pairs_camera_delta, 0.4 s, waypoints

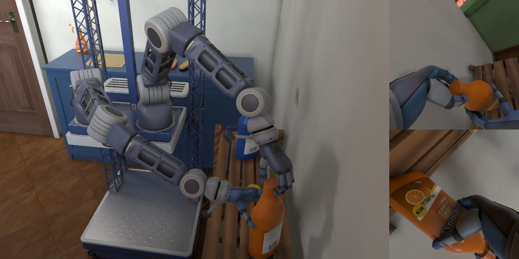R 193 239 835, 60 58 -55, 79 -32 52, 81, tips 13 -11 103, 18 90 104, 3 90 105, -11 90 102. L 193 142 767, 0 85 52, -55 -44 71, 32, tips 13 -17 104, 17 -61 105, 4 -62 105, -11 -56 102. Camera 768, 0 -85 -52

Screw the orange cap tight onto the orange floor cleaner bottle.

R: position x=-1 y=+0 z=+0 rotation rx=-0.2 ry=-0.1 rz=+0.1 grip=-7 thumb thumb_x=-4 thumb_y=+31 thumb_z=+1 index index_x=+0 index_y=-26 index_z=+4 middle middle_x=+1 middle_y=-18 middle_z=+1 ring ring_x=+2 ring_y=-12 ring_z=+3 | L: position x=-2 y=+0 z=+3 rotation rx=+0.0 ry=+36.4 rz=+22.3 grip=-15 thumb thumb_x=+1 thumb_y=-20 thumb_z=-5 index index_x=+0 index_y=+13 index_z=-2 middle middle_x=+0 middle_y=+8 middle_z=-3 ring ring_x=+0 ring_y=+0 ring_z=+0
